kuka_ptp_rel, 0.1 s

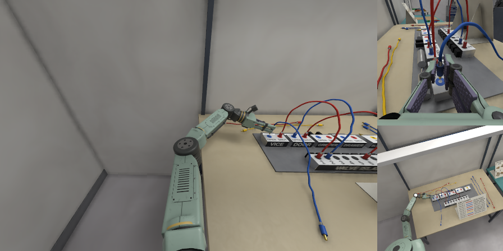R joints -8 84 79 48 30 67 79, 829 -416 107, -23 -94 -25, -97 24 0, 14. Torso joints 618. Base. Camera 244 3 516, 82 2 -57, 3 -100 0

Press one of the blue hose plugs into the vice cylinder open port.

PTP_REL {A1 0.19, A2 -0.65, A3 -0.19, A4 -0.19, A5 -0.12, A6 -0.12, A7 0.51}
GRIP(0.0)
